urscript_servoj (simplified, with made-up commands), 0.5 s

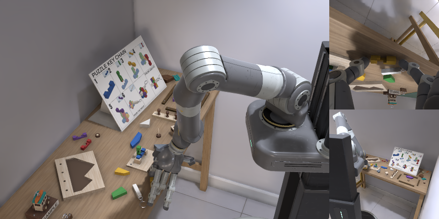R joints -37 56 -33 139 136 50 120, 491 24 26, 45 7 -89, -15 99 0, 68, tips 0 -47 176, 30 125 157, 0 45 178, -30 122 159. Torso joints 870. Base. Camera 408 1078 1164, 3 -80 -60, -100 -4 0
servoj([-0.6421, 0.9825, -0.5819, 2.4255, 2.3722, 0.8802, 2.0972])
rq_move(141)
set_thumb([0.000, -0.047, 0.176])
set_index([0.030, 0.125, 0.157])
set_middle([0.000, 0.045, 0.178])
set_ring([-0.030, 0.122, 0.159])
set_torso([0.870])
set_base([0.000, 0.000, 0.0000])

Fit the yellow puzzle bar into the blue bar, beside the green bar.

servoj([-0.6431, 0.9901, -0.5769, 2.4227, 2.3853, 0.8800, 2.0998])
rq_move(157)
set_thumb([0.000, -0.042, 0.176])
set_middle([0.000, 0.040, 0.178])
set_ring([-0.030, 0.125, 0.157])
set_torso([0.871])
set_base([0.000, 0.000, -0.0005])
